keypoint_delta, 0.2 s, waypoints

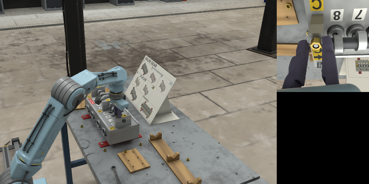R -94 740 1291, -1 100 0, -59 0 81, 20. Base. Camera 922, 1 43 90, 100 -1 0

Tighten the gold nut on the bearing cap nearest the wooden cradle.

R497500497512500514488500486 B500500500
